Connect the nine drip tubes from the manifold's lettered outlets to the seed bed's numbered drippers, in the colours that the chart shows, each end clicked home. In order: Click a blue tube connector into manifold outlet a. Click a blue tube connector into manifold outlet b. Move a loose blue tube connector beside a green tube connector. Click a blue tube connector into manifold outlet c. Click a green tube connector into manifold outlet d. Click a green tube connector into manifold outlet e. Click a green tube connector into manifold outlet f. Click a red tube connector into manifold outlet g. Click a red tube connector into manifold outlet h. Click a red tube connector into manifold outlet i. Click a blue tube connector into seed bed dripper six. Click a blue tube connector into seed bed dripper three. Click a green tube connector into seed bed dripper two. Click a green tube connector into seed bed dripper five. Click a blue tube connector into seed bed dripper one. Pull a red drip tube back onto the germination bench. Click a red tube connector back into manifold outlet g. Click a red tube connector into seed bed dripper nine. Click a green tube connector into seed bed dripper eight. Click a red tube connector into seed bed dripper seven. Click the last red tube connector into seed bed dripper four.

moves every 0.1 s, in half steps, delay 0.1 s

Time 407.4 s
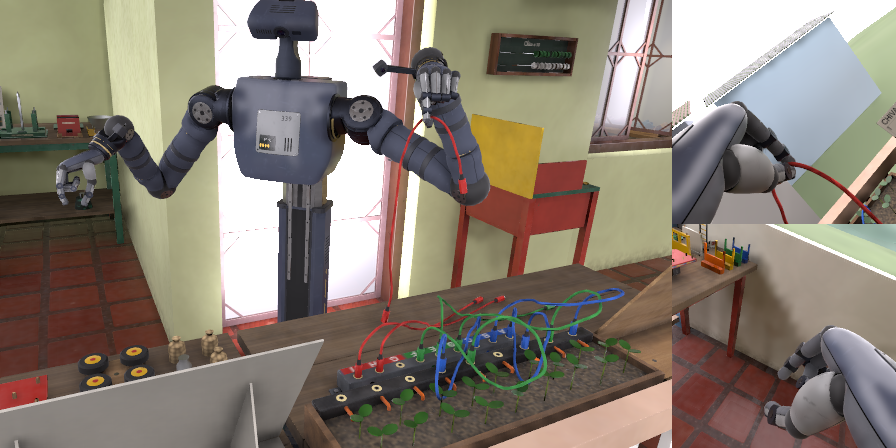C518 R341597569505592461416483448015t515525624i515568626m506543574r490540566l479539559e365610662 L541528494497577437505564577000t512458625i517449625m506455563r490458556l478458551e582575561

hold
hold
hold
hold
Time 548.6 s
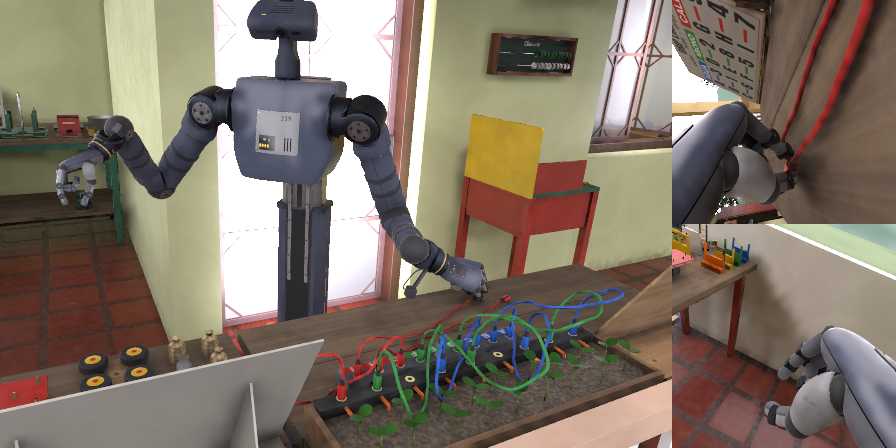C518 R341597570505592461416483448015t515525624i515568626m506543574r490540566l479539559e365610662 L595646560553567552423511563000t512464624i521443627m507456564r490459557l479460552e548619630

hold
L492514500499502513500t505484495i499522492r500498499l500499499
L492498500492504519500
L492470492488504524500
L490442478480504526500t504483495i503517494
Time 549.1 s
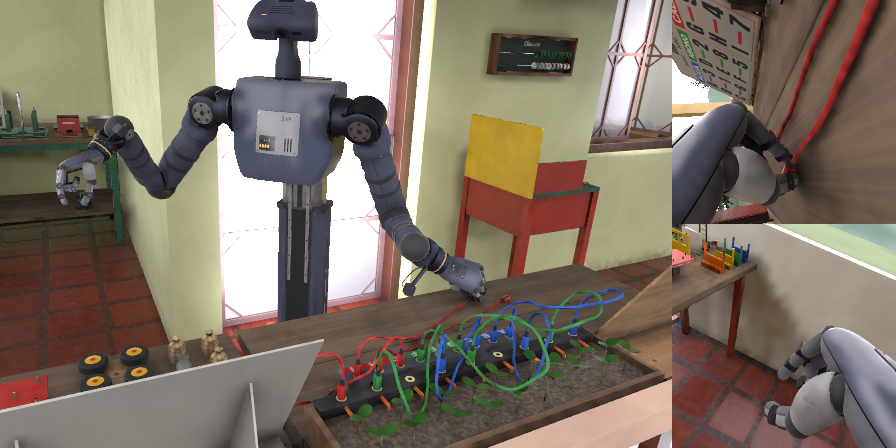C518 R341597569505592461416483448015t515525624i515568626m506543574r490540566l479539559e365610662 L594647560549572549424508564002t511467625i516445626m507455563r490457556l478458551e548619632

L478434462476506527500t503487496i502512496e507504471
L465438447478506527500t503488497i502511497r500501501l500500501e506510451
L456448437478506527500t503487497m500500501r500501502e497516435
L451456432476504527500t502486497m500500502l501501502e490518430
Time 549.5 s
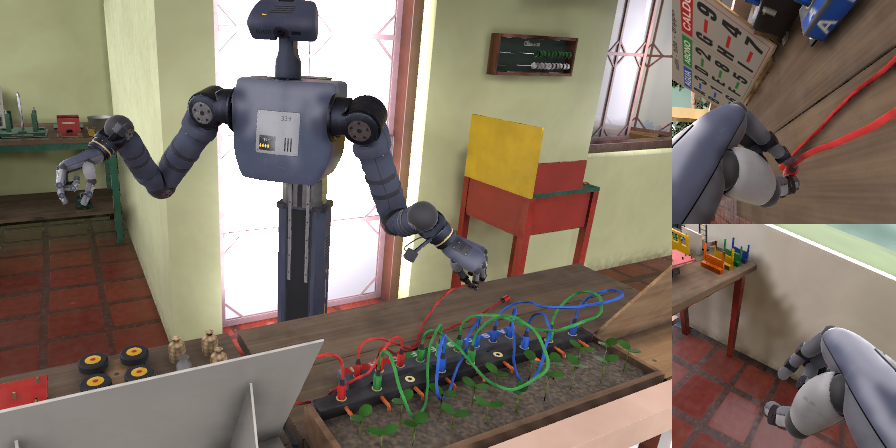C518 R341597570505592461416483448015t515525624i515568626m506543574r490540566l479539559e365610662 L588634551535587535425503566004t511470625i516447626m507455563r490457556l478458551e548620625

L445464434476504527500t502485496i501509497
L441470435476506527500
L438472438476506527500
L436474438476504527500
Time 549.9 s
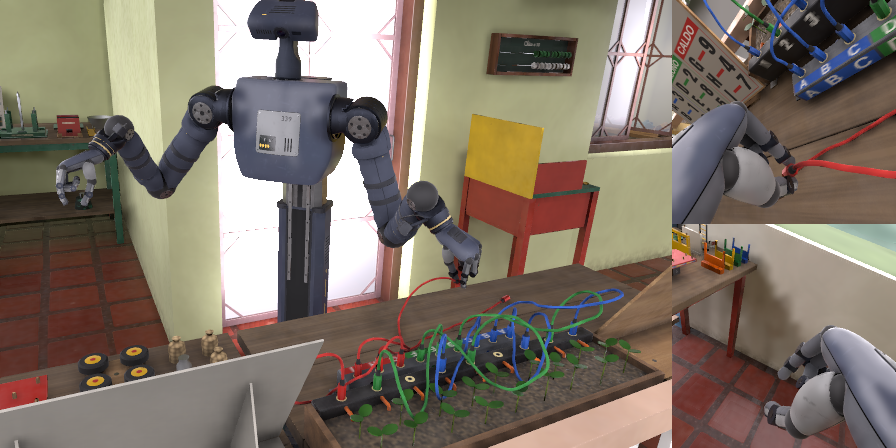C518 R341597570505592461416483448015t515525624i515568626m506543574r490540566l479539559e365610662 L576626536517597517428500569003t509469625i516447626m507455565r490458558l479459552e545624611

L434478439476504527500e470506450
L434480439476504527500e490500463
L435478441476504525500e492498469
L433478443476504525500i502510497e493498475
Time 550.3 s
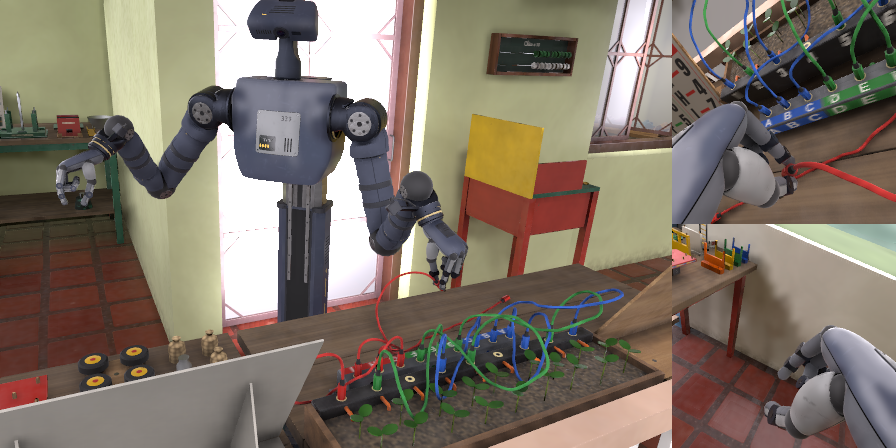C518 R341597569505592461416483448015t515525624i515568626m506543574r490540566l479539559e365610662 L561621521497600499430499571003t509469625i516447626m507455565r490458558l479459552e539625600

L431478444476502527500i502509497e489500476
L433478441474500528500e492500477
L435476441474498526500i501509497e487500481
L437474440474498526500t505486497e491498480
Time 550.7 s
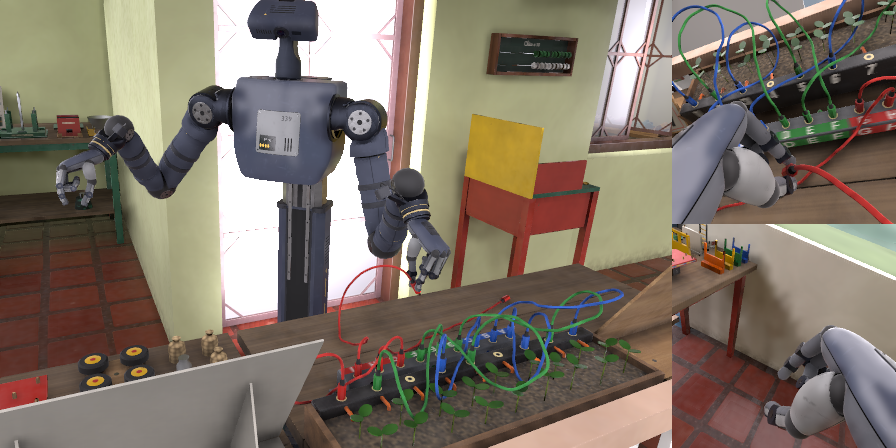C518 R341597569505592461416483448015t515525624i515568626m506543574r490540566l479539559e365610662 L545616508477595481431498573003t508469625i517448626m507455565r490458558l479459552e537625594

L438474438473494524500e484498477
L442472437475490523500e487498474
L445468432477484521500t506483496i501509497m500500499r500500499l500499499e495494466
L450466428477478516500t506485496i501508497e484492457
